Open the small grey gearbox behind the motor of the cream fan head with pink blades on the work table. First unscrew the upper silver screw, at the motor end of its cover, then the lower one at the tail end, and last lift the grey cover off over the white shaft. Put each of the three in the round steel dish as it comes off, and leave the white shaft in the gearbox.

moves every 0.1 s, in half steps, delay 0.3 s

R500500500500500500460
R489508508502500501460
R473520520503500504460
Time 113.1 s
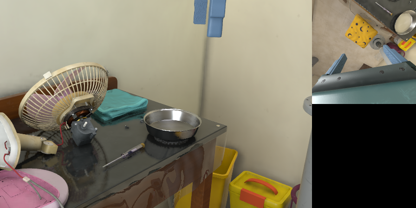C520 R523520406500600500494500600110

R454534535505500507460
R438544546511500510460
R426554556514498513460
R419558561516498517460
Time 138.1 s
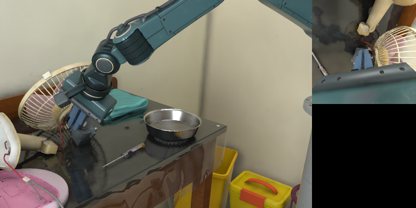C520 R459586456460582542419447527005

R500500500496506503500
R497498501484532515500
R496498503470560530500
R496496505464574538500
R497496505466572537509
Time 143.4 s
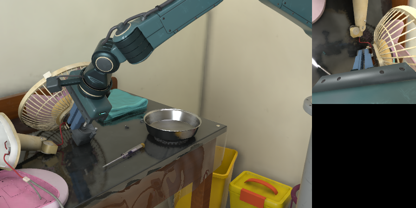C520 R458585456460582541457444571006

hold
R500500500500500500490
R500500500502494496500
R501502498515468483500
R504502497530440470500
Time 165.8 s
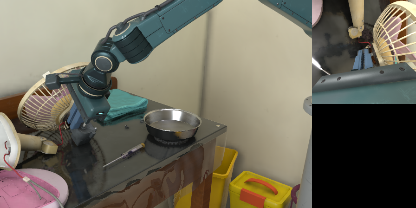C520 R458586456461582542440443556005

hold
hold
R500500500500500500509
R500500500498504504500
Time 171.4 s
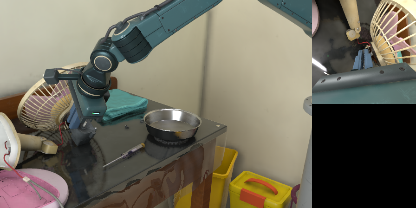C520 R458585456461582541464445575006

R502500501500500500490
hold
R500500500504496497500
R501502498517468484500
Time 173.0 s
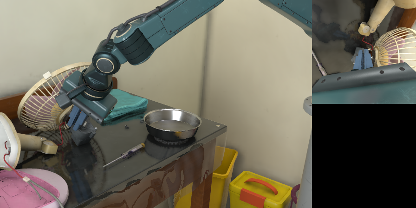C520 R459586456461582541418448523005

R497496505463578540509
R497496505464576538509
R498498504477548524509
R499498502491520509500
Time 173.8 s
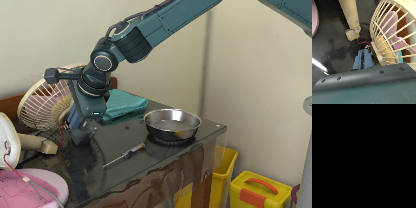C520 R458585457461582541464445575006

R501502498514468485500
R504502497528440469500
R504502497536426462500
R504502497535428464500
R502502496522454477500
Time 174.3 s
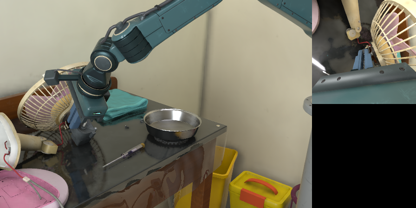C520 R458585456461582541450443565005

R501500498
R501500498501496498500
hold
hold
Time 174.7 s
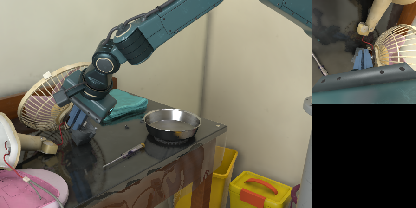C520 R459586456461582542419448527005

R500500500500500500509
R500500500496506503500
R497498501486532515500
R496498503473558529509
R496496503464574538509
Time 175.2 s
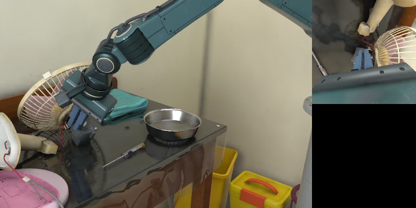C520 R459586456460582541419448526005

R497496505465572536509
R498498504478546523509
hold
hold
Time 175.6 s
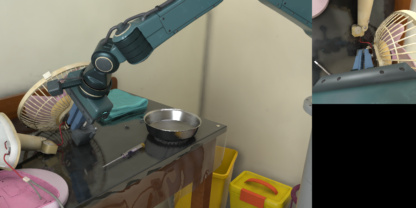C520 R458585456461582541450443566006

hold
R499500502502500501490
R500500500504496497500
R501502498514470485500
R502502496527440471500
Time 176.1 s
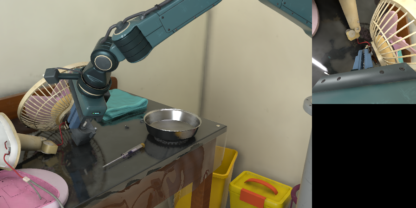C520 R458585457461582541464445575006

R504504495536424462500
R504504495535428464500
R504502497523454476500
hold
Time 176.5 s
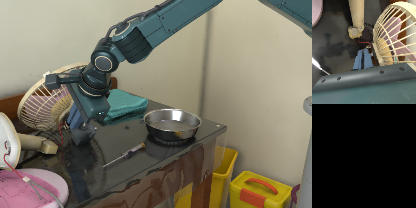C520 R458586456460582541438443554005

hold
hold
R501500498500500500509
R501500498496504503500
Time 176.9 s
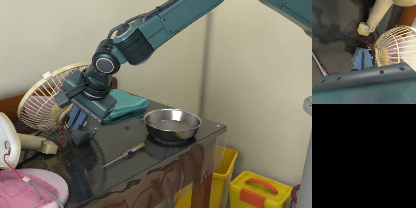C520 R459586456461582542419448526005

R498498499483530516500
R496498503472560531500
R496496505465574536509
R497496505466572534509
R497498505478546523509
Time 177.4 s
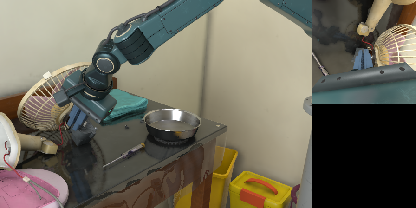C520 R459586456460582541428444541006

R498500504493518510500
R499500502
hold
R500500500500500500490
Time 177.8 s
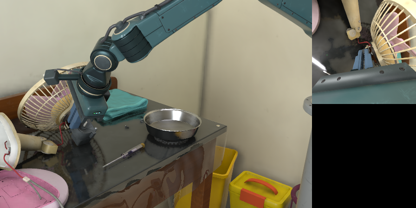C520 R458585457461582541463445575006

hold
R500500500504494497500
R501502498517466484500
R504502497529438467500
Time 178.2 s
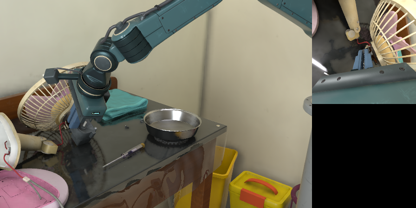C520 R458585457461582542464445575006

R504504495537422460500
R504504495536422462500
R504502497523450476500
R501502498510480489500
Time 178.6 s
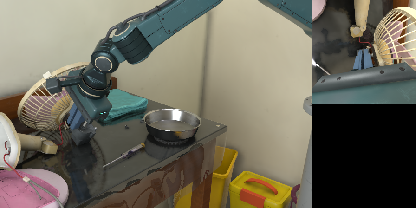C520 R459586456460582542426445538005

hold
hold
R501500498500500500509
R500500500496504503500
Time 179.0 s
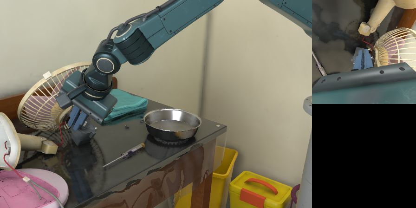C520 R459586456461582542417449522005

R497498501483532516500
R496498503469564532509
R496496505463580540509
R497496505464576538509
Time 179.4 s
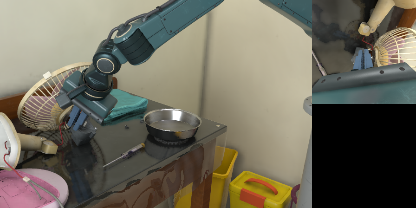C520 R459586456460582541422446532006

R497498505477548524509
R498498504490520511509
R499500502
R500500500500500500500
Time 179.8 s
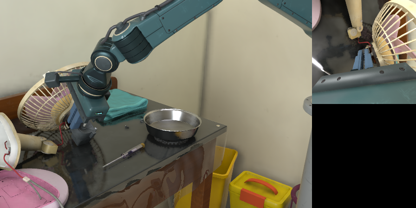C520 R458585457461582541462445574006

R500500500501498498490
hold
R500500500504494497500
R501502498516468485500
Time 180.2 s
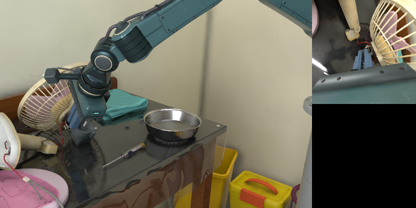C520 R458585457461582541463445575006

R504502497530440470500
R504504495536424462500
R504504495536426462500
R502502496523452476500
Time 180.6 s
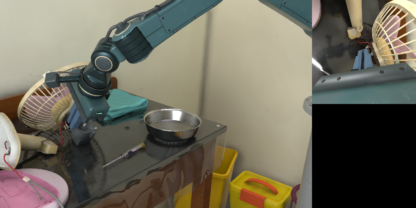C520 R458585456460582542442443558005

hold
hold
hold
R501500498500500500509
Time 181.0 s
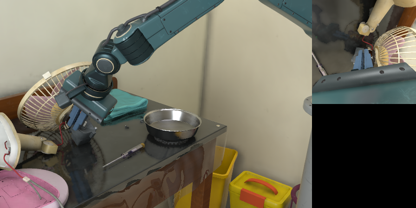C520 R459586456460582542418448524005

R500500500496504503500
R497498501484530515500
R496498503470560530500
R496496505464578538500
R497496505464574538509
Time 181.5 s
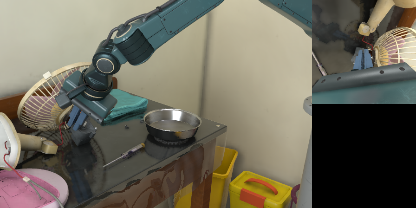C520 R459586456460582541422446533005

R498498504477548524509
R498498504491520509509
R499500502499504502500
hold
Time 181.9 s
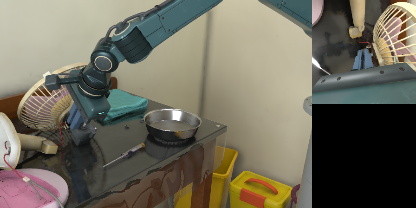C520 R458585456460582541460444573006

hold
R500500500500500500490
R500500500504496497500
R503500499517468484500
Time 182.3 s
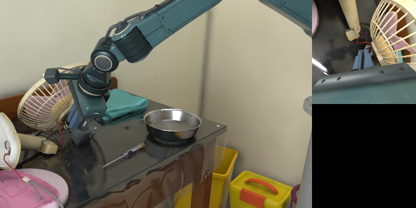C520 R458585457460582541463445575006

R504502497531438468500
R504504495537422460500
R503504495535426464500
R502502496523452476500
hold
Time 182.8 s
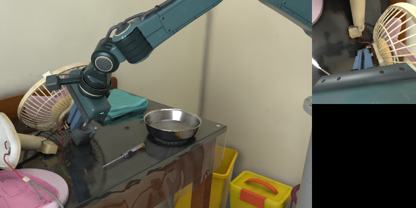C520 R459586456461582542431444545005

hold
hold
R501500498498500499509
R500500500496504503500
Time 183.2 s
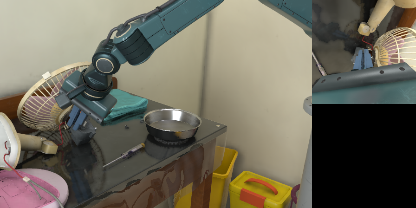C520 R459586456461582542417448523005

R497500501485532517500
R496498503472562531500
R496496505464576538500
R497496505464574538509
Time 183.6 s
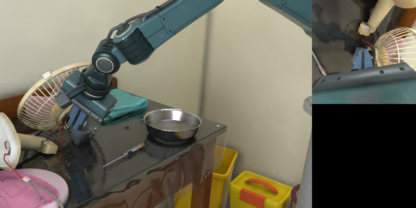C520 R459586456460582541420447527005

R498498504477548524509
R499498502490520511509
R499500502
hold
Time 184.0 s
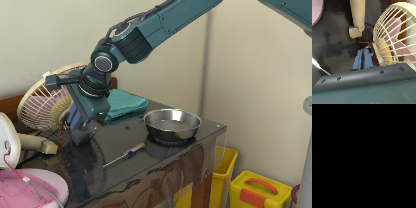C520 R458585456461582541460444572006

R499500502500500500490
hold
R500500500504494497500
R501500498516470485500
R504502497527442471500
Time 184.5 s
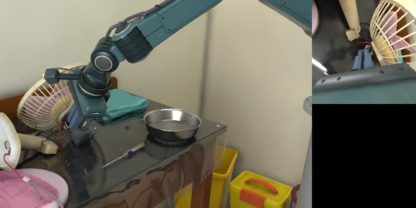C520 R458585457460582541464445575006

R504502495536428462500
R504502495534430463500
R502502496522454477500
R501500498
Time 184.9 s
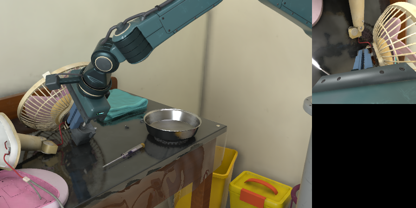C520 R458586456460582541438443554005

hold
hold
R501500498500500500509
R500500500497504501500
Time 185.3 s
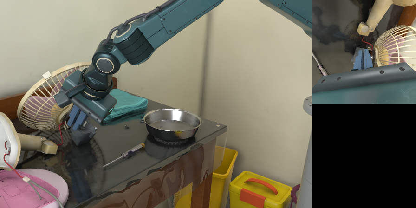C520 R459586456460582542419447527005

R498498499484530515500
R496498503473558529509
R496496505466572537509
R497496505467570535509
R498498504478546523509
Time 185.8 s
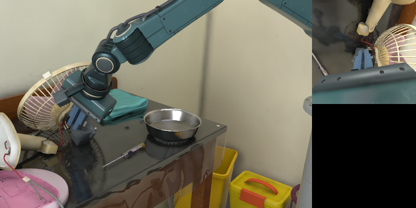C520 R459586456461582541428445541006

hold
hold
R501500503500500500500
hold
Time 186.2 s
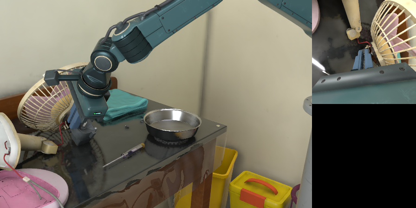C520 R458585456461582541463445575006

R499500502500500500490
hold
R500500500503496499500
R501502498516468485500
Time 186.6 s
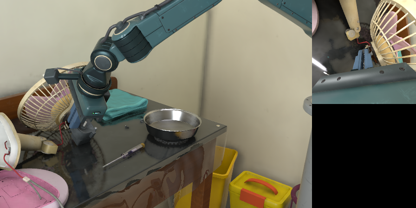C520 R458585457461582541463445575006

R503502495530438470500
R504504495537424460500
R504504495536426462500
R502502496523452476500
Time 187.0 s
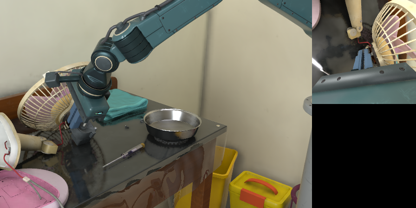C520 R458585456460582542443443558005

hold
hold
R501500498
R501500498500500500509
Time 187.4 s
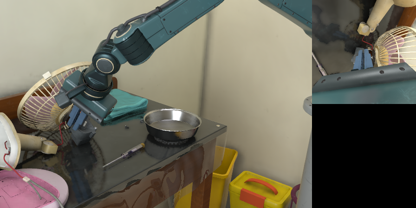C520 R459586456461582542418448524005

hold
R500500500496504503500
R497498501484530515500
R496498503470560530509
